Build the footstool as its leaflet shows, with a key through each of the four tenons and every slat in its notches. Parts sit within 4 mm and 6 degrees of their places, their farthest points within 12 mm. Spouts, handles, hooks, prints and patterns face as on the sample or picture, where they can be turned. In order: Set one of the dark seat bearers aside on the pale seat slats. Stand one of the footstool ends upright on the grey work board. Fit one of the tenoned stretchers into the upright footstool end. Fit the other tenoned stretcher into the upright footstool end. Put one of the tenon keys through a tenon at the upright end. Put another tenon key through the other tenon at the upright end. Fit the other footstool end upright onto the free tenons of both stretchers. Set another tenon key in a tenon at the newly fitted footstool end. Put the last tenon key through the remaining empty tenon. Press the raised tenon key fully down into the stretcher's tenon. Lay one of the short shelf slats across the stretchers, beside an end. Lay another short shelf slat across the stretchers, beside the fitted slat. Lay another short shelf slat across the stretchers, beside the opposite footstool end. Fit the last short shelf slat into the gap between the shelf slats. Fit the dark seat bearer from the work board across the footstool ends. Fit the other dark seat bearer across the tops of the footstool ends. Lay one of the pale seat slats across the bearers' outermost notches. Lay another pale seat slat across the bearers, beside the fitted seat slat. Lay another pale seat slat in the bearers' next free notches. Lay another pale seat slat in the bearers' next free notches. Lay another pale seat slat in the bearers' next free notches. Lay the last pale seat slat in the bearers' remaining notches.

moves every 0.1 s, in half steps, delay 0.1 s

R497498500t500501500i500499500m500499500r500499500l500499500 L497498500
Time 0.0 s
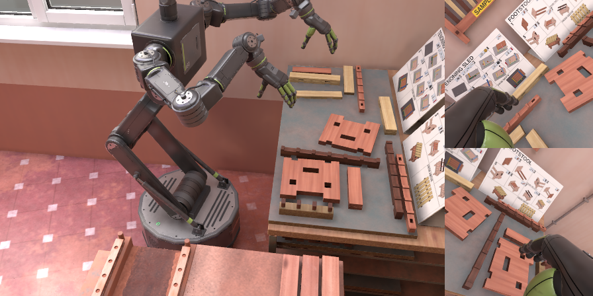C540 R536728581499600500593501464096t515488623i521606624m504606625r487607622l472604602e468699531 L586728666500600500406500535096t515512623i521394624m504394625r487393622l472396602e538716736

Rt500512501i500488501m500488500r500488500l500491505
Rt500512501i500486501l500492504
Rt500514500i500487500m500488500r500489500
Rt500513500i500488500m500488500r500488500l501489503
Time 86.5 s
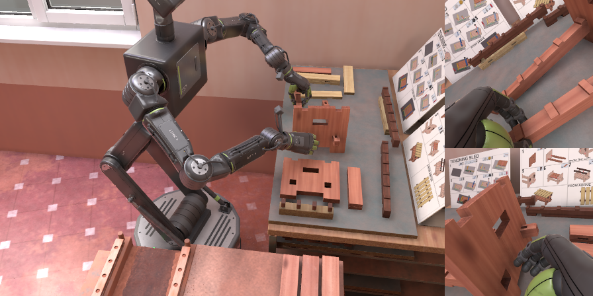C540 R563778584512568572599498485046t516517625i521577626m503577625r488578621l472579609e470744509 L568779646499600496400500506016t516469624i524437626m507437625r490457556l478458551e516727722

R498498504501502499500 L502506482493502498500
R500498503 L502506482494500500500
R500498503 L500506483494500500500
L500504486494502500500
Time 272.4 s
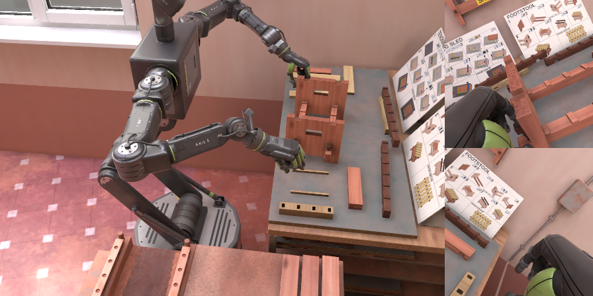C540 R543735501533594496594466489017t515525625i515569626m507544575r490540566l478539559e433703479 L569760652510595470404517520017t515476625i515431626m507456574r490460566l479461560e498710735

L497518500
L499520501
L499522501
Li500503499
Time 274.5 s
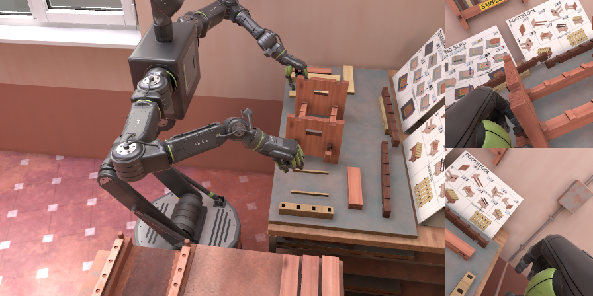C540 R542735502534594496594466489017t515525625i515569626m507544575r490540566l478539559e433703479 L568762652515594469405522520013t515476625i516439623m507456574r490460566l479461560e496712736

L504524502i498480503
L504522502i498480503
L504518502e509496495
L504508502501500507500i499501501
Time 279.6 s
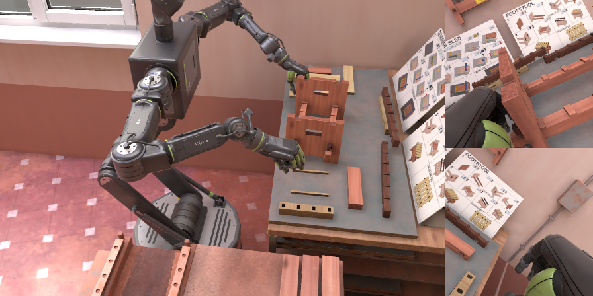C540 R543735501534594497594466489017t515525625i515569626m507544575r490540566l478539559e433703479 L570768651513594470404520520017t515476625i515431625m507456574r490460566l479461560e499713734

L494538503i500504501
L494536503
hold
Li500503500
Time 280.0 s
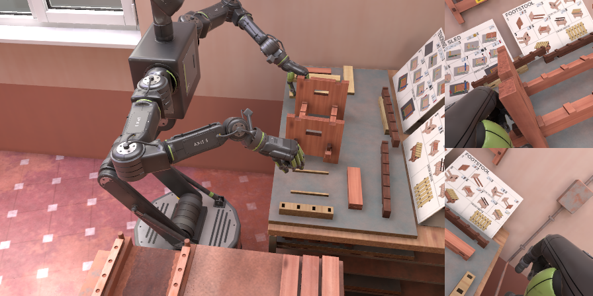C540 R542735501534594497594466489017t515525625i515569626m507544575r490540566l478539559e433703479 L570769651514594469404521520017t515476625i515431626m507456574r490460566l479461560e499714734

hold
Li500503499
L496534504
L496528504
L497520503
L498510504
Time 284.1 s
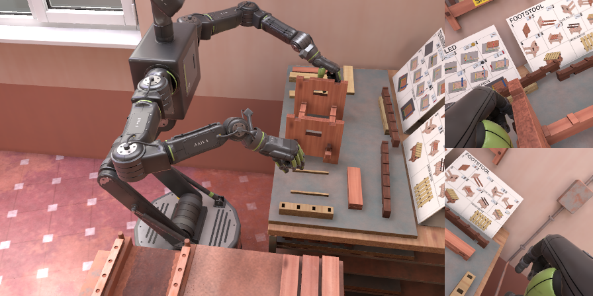C540 R543735501534594497594466489017t515525625i515569626m507544575r490540566l478539559e433703479 L598761643512595469404518520020t516477625i515428626m507456574r490460566l479461560e518713719

Lt499497500
Li500506499
L499528501501500504500i500506499
hold
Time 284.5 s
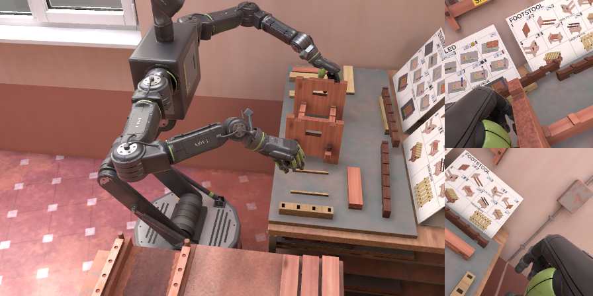C540 R543735501533594497594466489017t515525625i515569626m507544575r490540566l478539559e433703479 L599762643512595470404519520017t515475625i515430625m507456574r490460566l479461560e518713719

Lt500501500i501506499
L491522503i501506499
L489522503
L489524503i501507499
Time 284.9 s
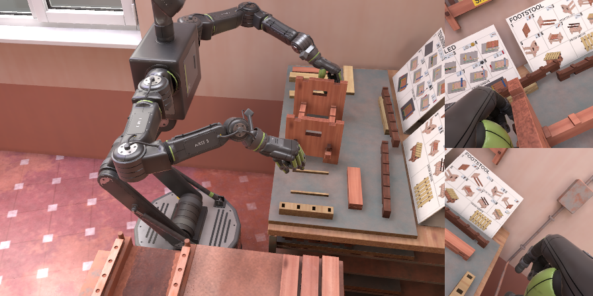C540 R543735501533594497594466489017t515525625i515569626m507544575r490540566l478539559e433703479 L599762643512594469404519520017t515475625i515430625m507456574r490460566l479461560e518714719

L489528503
L489532503
L490536504i500505500
L491536503i500502501
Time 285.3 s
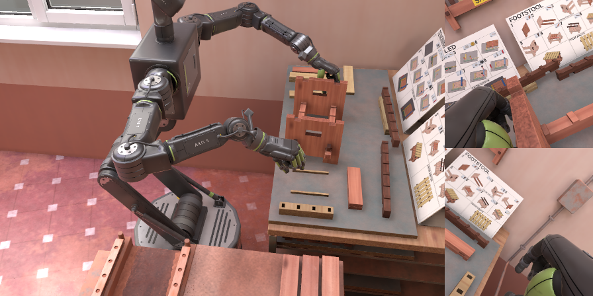C540 R543735501533594497594466489017t515525625i515569626m507544575r490540566l478539559e433703479 L598763643512594469404519520015t514475624i516434624m507456574r490460566l479461560e517714719

L493538501
L494536500i499499501
Lt501501500
Li499499500
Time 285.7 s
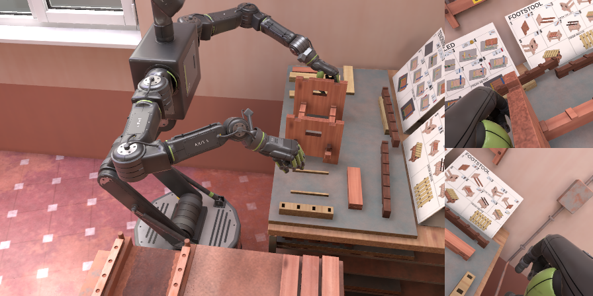C540 R543735501534594497594466489017t515525625i515569626m507544575r490540566l478539559e433703479 L598765643512594469404519520016t514476624i515434625m507456574r490460566l479461560e517715719

Lt502500500
Lt502500500i500499500
L496524501
L496526501
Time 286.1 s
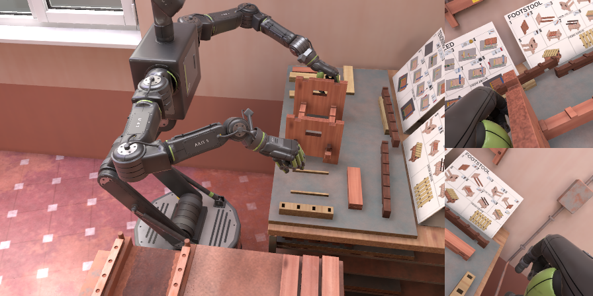C540 R543735501533594497594466489017t515525625i515569626m507544575r490540566l478539559e433703479 L598765643512594469404519520016t514476624i515432625m507456574r490460566l479461560e517715719

L496530501i499499501
L494534500
L496538498t502501500
L496542498i500501500
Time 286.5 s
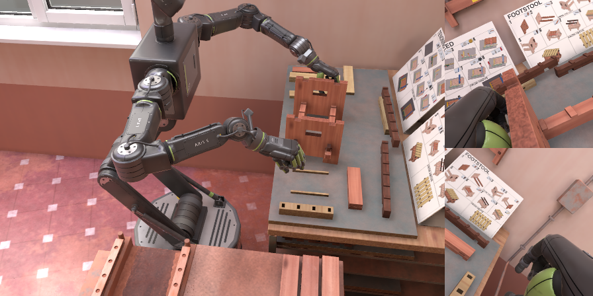C540 R543735501534594496594466489017t515525625i515569626m507544575r490540566l478539559e433703479 L598766643513594469404519520017t514476624i515430626m507456574r490460566l479461560e517716719

L494546500
L494550500t503500500
L496552501
L497544500
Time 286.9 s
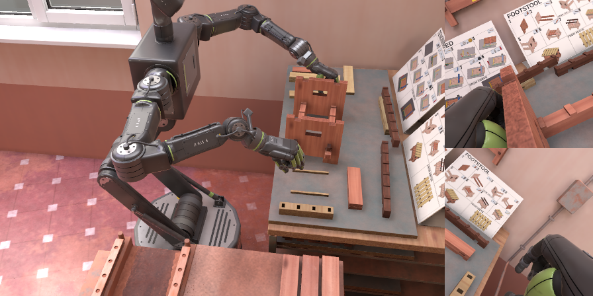C540 R543735501534594496594466489017t515525625i515569626m507544575r490540566l478539559e433703479 L598768643513594469404520520017t514476624i515430625m507456574r490460566l479461560e517717719

L496542501
hold
hold
hold
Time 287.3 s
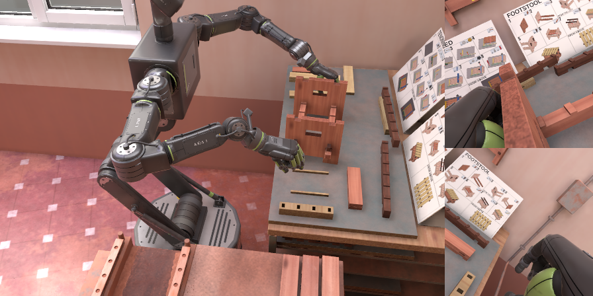C540 R542735501534594496594466489017t515525625i515569626m507544575r490540566l478539559e433703479 L598769643514594469404521520017t514476624i515432625m507456574r490460566l479461560e517717718

L494538500t504500501i499499501
L496534501e506500492
L496526501e506492494
L497516503i499499501e504494496
L497506503t504500500
L500498503i499498501
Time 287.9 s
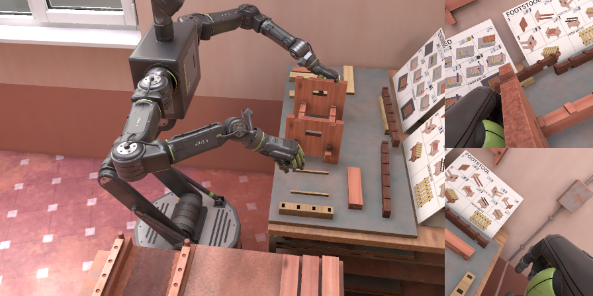C540 R543735501533594497594466489017t515525625i515569626m507544575r490540566l478539559e433703479 L598769643512594469404519521017t514476625i515431625m507456574r490460566l479461560e518716718

L506492506503500509500
L511490503503500511500t504499500
L517492500504502513500t502499500i500500499
L517496498504504516500t499499500
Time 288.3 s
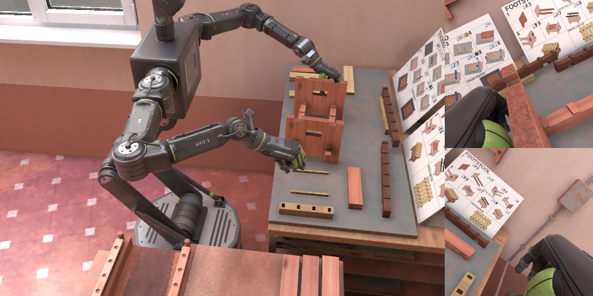C540 R543735501533594496594467489017t515525625i515569626m507544575r490540566l478539559e432703479 L599768644507595471403513521018t518476625i514429626m507456574r490460566l479461560e519714717

L517502498504504516500t498500499i501501499
L516504499504504513500t497500500
L510510499503504509500
L504512499501502504500
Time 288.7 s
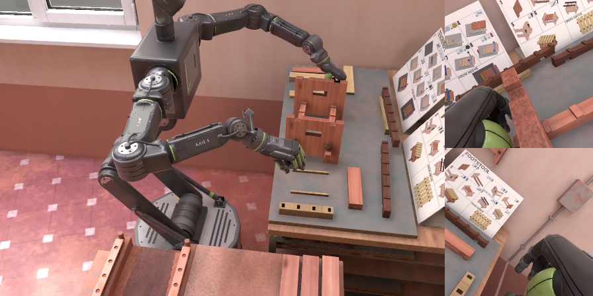C540 R543735501533594496594467489017t515525625i515569626m507544575r490540566l478539559e432703479 L603769643495596474403502524017t516475624i515431625m507456574r490460566l479461560e524713711

L499512499i499500500
L497508500
hold
L499500501
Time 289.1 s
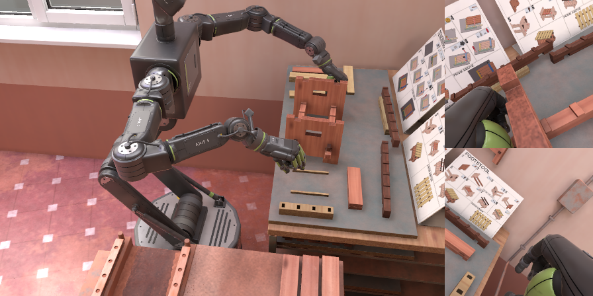C540 R543735501533594496594466489017t515525625i515569626m507544575r490540566l478539559e432703479 L603771643493596475403499525017t515475625i515431625m507456574r490460566l479461560e525714709

hold
hold
Lt500494500i500504500
hold
Lt500494500i500505500
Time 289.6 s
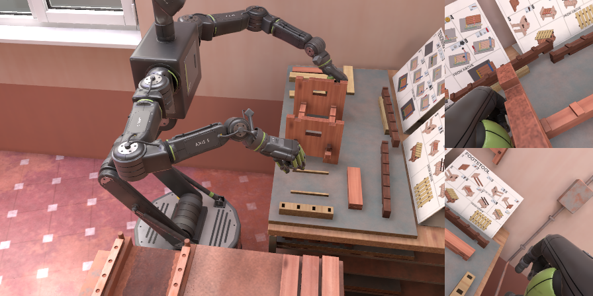C540 R543735501533594497594466489017t515525625i515569626m507544575r490540566l478539559e432703479 L603772643493596475403499525013t515472625i515433625m507456574r490460566l479461560e525714709

Lt500495500i501505500
Lt500495500i501505500
Lt500495500i501505500
Lt500495499i500505500
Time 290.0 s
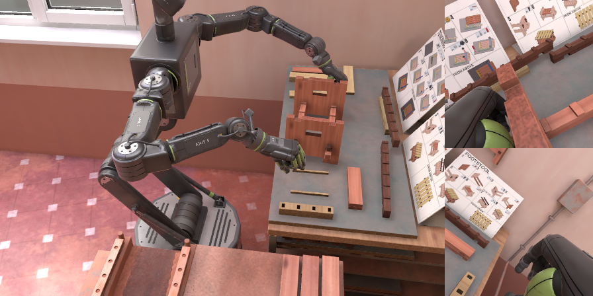C540 R543735501533594497594466489017t515525625i515569626m507544575r490540566l478539559e432703479 L603772643493596475403499525003t515466625i516439625m507456574r490460566l479461560e525714709

Lt500498500i500501500
Lt500493498i500506498m500500499r500500499l500500499
Lt501487495i502513495m500500497r500500497l500500498
Lt502482493i503517493l501500497
Li503516494m500500497r500500497
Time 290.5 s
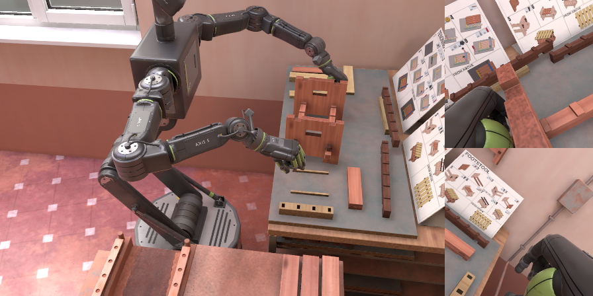C540 R543735501533594497594466489017t515525625i515569626m507544575r490540566l478539559e432703479 L603772643493596475403499525000t515464624i516441625m507456572r490460564l479461558e525714709

L500498500t501483494i503516494m500500497r500500497l501499497
L503498500m500500497
L506498500m500500497r500500497l500500498
L507498499m500500497l500500498
L507498499m500500497r500499497l500500498
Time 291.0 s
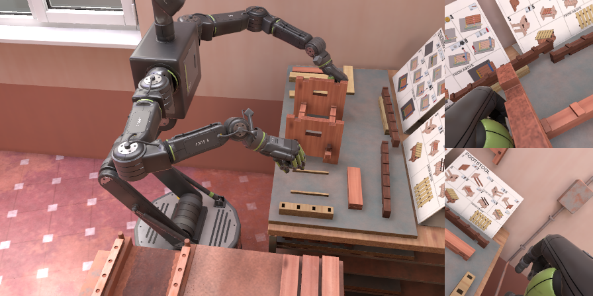C540 R543735501533594496594466489017t515525625i515569626m507544575r490540566l478539559e432703479 L604772643493596475403499525000t515464624i516441625m507456568r490460560l479461555e525714709

hold
L503498500m500500497r500499498l500499498
hold
hold
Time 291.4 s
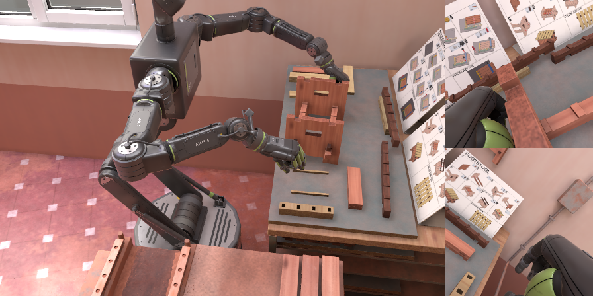C540 R543735501533594497594466489017t515525625i515569626m507544575r490540566l478539559e432703479 L605772642493596475403499525000t515464624i516441625m507456565r490459557l479460552e526714708

Lm500499499r500499499l500499499
hold
Lt501487496i501512496l500499500
L500494503t500495499i500504499l500500501
L500488506t500501500i500499500m500501501r500501501l500501501
L501476510t500503500i500497500
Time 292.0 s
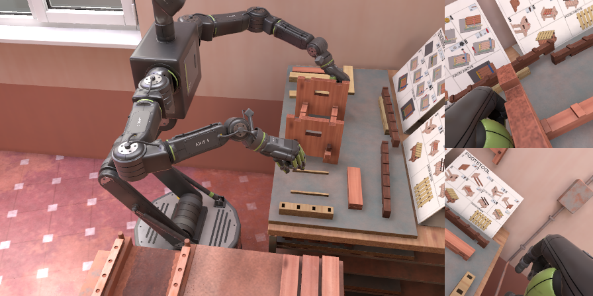C540 R543735501533594497594466489017t515525625i515569626m507544575r490540566l478539559e432703479 L606772642493596475403499525001t515464625i516441625m507455563r490458556l478459551e526714708

L501464513t500505500i500495500e498480507
L502458520500498500500t500511499i500490500m500502503r500501504l500500502
L504454530t500509500i499493500m500501507l501501503
L505458537500492500500m499500508r500500507
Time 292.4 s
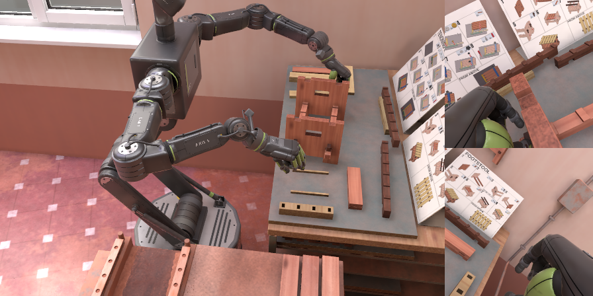C540 R543735501533594497594467489017t515525625i515569626m507544575r490540566l478539559e432703479 L606765645493596474403500524010t515471625i516434625m507457564r491459558l478460552e525711709

L508468543500484500500t500501500m499499506l501501505
L508482545500476500500m500500502
L507494548501470499500m500500502r500500502l500500503
L506504550503466500500l500500502
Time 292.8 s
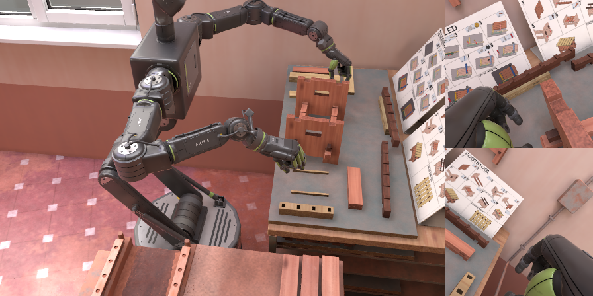C540 R543735501533594497594466489017t515525625i515569626m507544575r490540566l478539559e432703479 L608758653496596474401500513017t515475624i515430625m506457572r491460565l479461558e523708713

L503504547503464500500m500499502
L503504547503462500500e494492508
L505506545501462499500e497490506
L506508547501462499500e496500504
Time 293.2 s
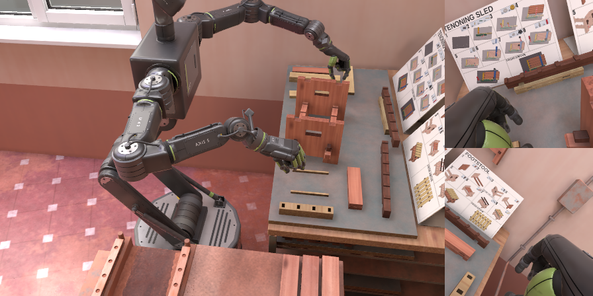C540 R543735501533594496594466489017t515525625i515569626m507544575r490540566l478539559e432703479 L610760664503597476401500486017t515475624i515430625m506457574r491460566l479461560e521707716

L506512547501462501500e501502499
L506510547501462501500e504500496
L505514545503462500500
L505512545503464500500
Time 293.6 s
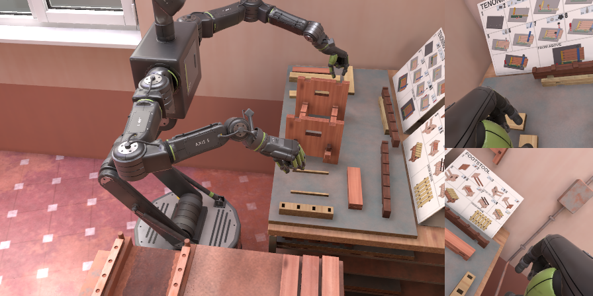C540 R543735502533594497594467489017t515525625i515569626m507544575r490540566l478539559e432703479 L612762674510597478409500459017t515475624i515430625m506456574r491460566l479461560e520707717

L505516545501464501500
L506516547501462501500
L508518545503462500500
L506520544503464500500
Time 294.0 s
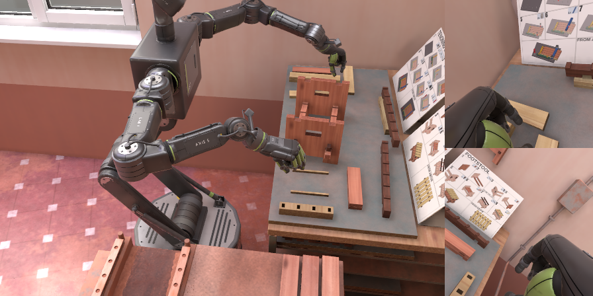C540 R543735501533594496594466489017t515525625i515569626m507544575r490540566l478539559e432703479 L613766684515597483424500435017t515475624i515430625m506456574r491460566l479461560e521708715

L505520545501464501500
L506520547500462500500
L508522545501462499500
L508526545501462501500
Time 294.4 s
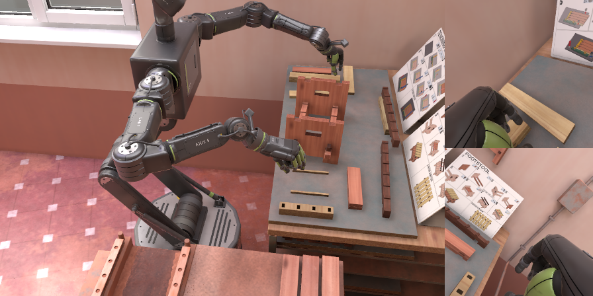C540 R543735501533594496594466489017t515525625i515569626m507544575r490540566l478539559e432703479 L615770694518598488445500416017t515475624i515430625m506456574r491460566l479461560e524711712

L506526544501464501500
L505524540501466501500e521508464
L503520535501470501500
L504512527500480500500
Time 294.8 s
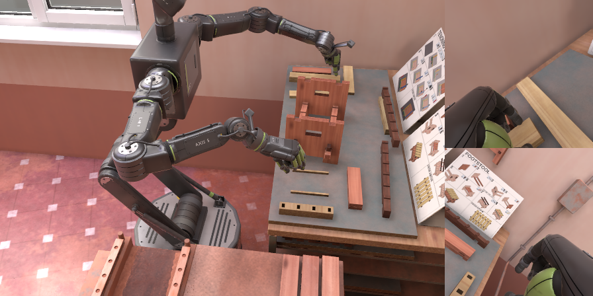C540 R543735501533594496594466489017t515525625i515569626m507544575r490540566l478539559e432703479 L617777704520598495470501405017t515475624i515430625m506456574r491460566l479461560e527714705

L500510517500488500500
L498502507501494499500
hold
L499498501
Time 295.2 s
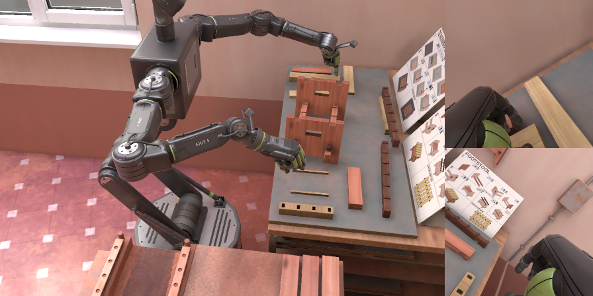C540 R543735501533594496594467489017t515525625i515569626m507544575r490540566l478539559e432703479 L617779708520598497481501402017t515475624i515430625m506456574r491460566l479461560e529715701

hold
hold
L497504500
L497512500
L497524500499498501500
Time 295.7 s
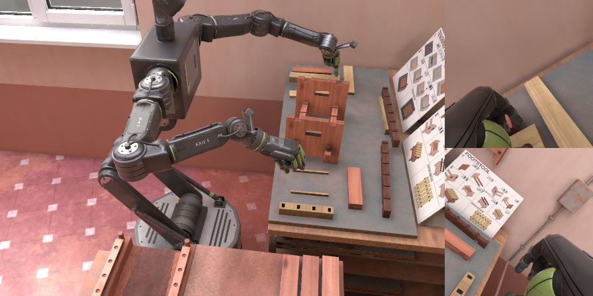C540 R543735501533594496594466489017t515525625i515569626m507544575r490540566l478539559e432703479 L617780708520598498481501402017t515475624i515430625m506456574r491460566l479461560e529715701

L499530499
L499530499
L497528500
L494528500
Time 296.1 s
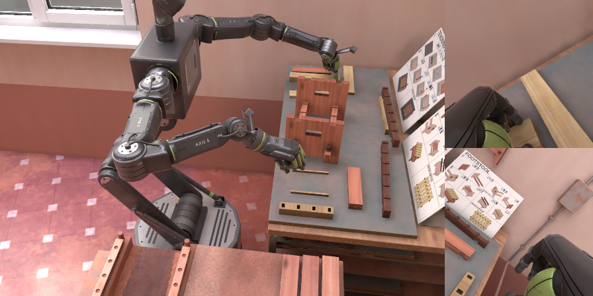C540 R543735501533594497594466489017t515525625i515569626m507544575r490540566l478539559e432703479 L618785708520598497482501402017t515475624i515430625m506456574r491460566l479461560e530719699

L496536501
L497540503t500498500i501504500
L497542503t500492499i501510498m500500498r499500498l500500498
L499544501t501486497i502516496m500500497r500500497l501500497
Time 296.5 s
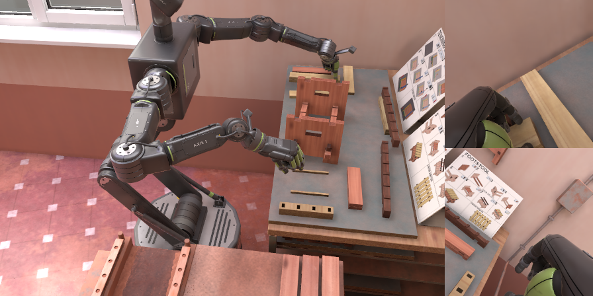C540 R542735501534594497593466489017t515525625i515569626m507544575r490540566l478539559e433703479 L617785708522598497482501402017t516475624i516430625m506456574r491460566l479461560e530720698

Lt501484497i502517496m500500497r500500497
Lm500500497r500500497l501499497
Lm500500497r500500497
Lt501484496i502517496m500500497r500500497l500500498
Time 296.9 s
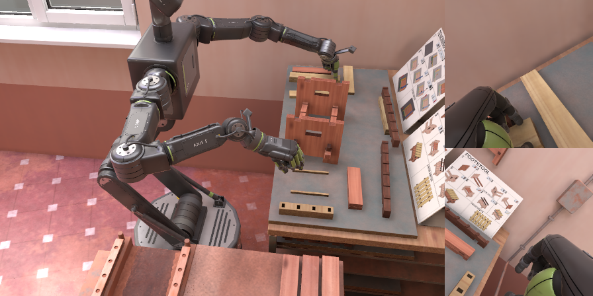C540 R542735501534594497593466489017t515525625i515569626m507544575r490540566l478539559e433703479 L617785708522598497482501402015t516474624i516432625m507456570r490460562l479460556e530720697

L497544500t501482495i502518495m500500497r500500497l500500498
Lm500500497l500500498
L497544497m500500497r500499498l500499498
L497544494
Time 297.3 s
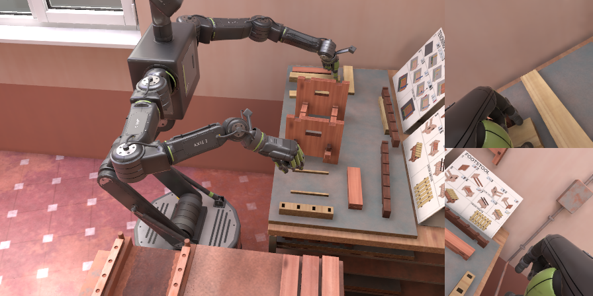C540 R542735501534594497593466489017t515525625i515569626m507544575r490540566l478539559e433703479 L617785708522598497482501402015t516474623i516432625m507456566r490460559l479460553e530720697

L496544487m500499497r499499498l500499499
L495544480
L494544473
L492544469497502506500r500498499l500499499
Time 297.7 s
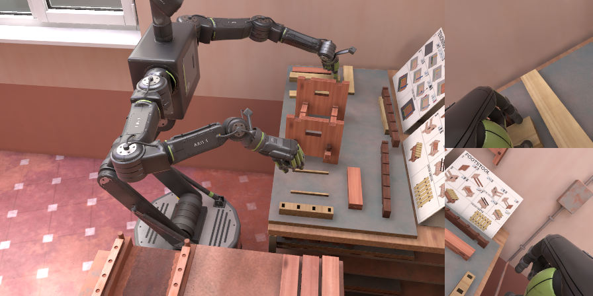C540 R542735501534594497594466490017t515525625i515569626m507544575r490540566l478539559e433703479 L617785707522597499483503402014t516471623i516428625m507455563r490459557l478459552e530720697

L492542466
L491542464
L492542466t500490497i502526494
L494542473
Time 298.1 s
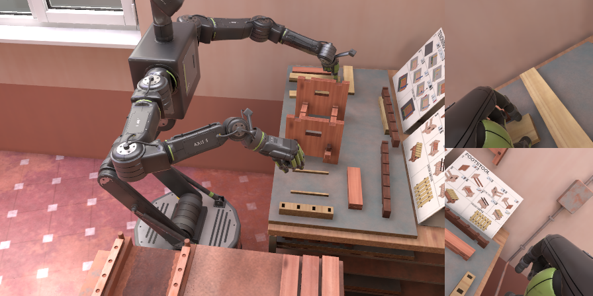C540 R542735501534594497594466489017t515525625i515569626m507544575r490540566l478539559e433703479 L617786704523597501483505402012t517466622i516424625m507455563r490457556l478458551e530720697

hold
hold
hold
hold
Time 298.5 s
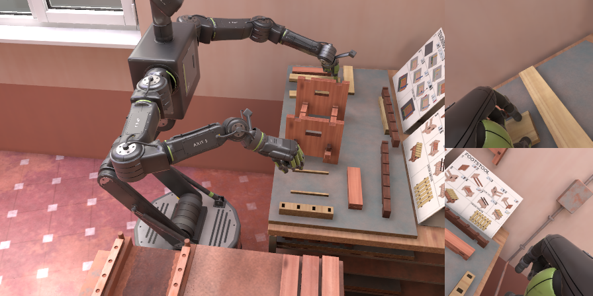C540 R542735501534594497593466489017t515525625i515569626m507544575r490540566l478539559e433703479 L616786702523597500483504402012t516467622i516425625m507455563r490457556l478458551e530720696

L497538491t501486496i503529493
L497532497t501482493i503533490
L499522501t501481493i503533490
L500510506t501482493i503531491
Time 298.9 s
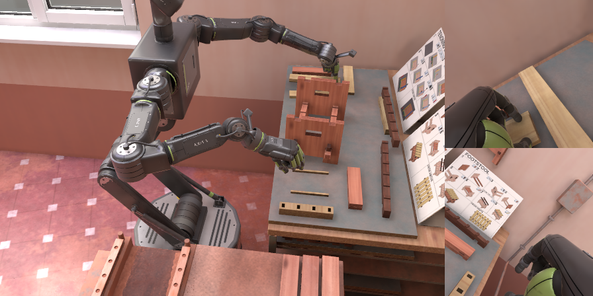C540 R542735501534594497594466489017t515525625i515569626m507544575r490540566l478539559e433703479 L617785702522598499482503402013t516468623i515426625m507455563r490457556l478458551e530720697

L497498508t502484495i504527493
L496484507t501488496i503521495e500484508
L496476504t500491498i502514497
L497472503t499495499i501508499
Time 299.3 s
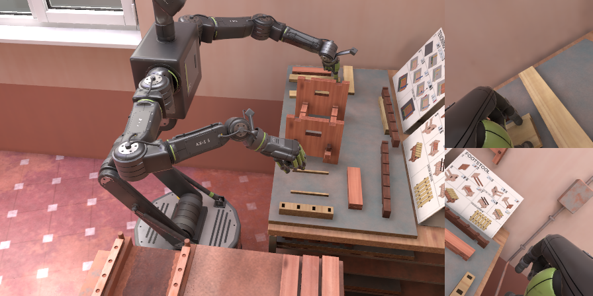C540 R544735501533594496594467489017t515525625i515569626m507544575r490540566l478539559e432703479 L617784704520598497482501402015t516473624i515431625m507455563r490457556l478458551e530718698

L496484501t499499500i501503500m500500501r500500501
Lm500501503r500501502l501501502
L499496501m500501504r500501503l501501503
Lt500499499i500501499r500501503l501501503
